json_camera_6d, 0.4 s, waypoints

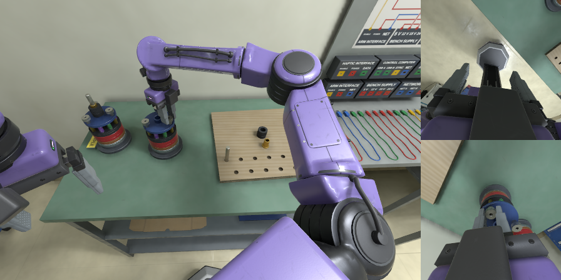R -142 -77 622, 0 66 75, -58 61 -54, 24. L -239 98 293, 0 66 75, 82 -42 37, 94. Base. Head -34 49. Camera 591, 0 -66 -75
{"right": {"position": [-0.142, -0.077, 0.622], "rotation": [0.815, 0.432, -0.385, -0.579, 0.612, -0.539], "gripper": 0.024}, "left": {"position": [-0.239, 0.098, 0.293], "rotation": [-0.566, -0.619, 0.545, 0.825, -0.424, 0.374], "gripper": 0.094}, "base": [0.000, 0.000, 0.000], "head": [-0.600, 0.848]}

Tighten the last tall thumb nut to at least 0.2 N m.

{"right": {"position": [-0.143, -0.077, 0.622], "rotation": [-0.110, 0.750, -0.653, -0.994, -0.082, 0.073], "gripper": 0.013}, "left": {"position": [-0.239, 0.098, 0.293], "rotation": [-0.566, -0.619, 0.545, 0.825, -0.425, 0.374], "gripper": 0.094}, "base": [0.000, 0.000, 0.000], "head": [-0.600, 0.848]}
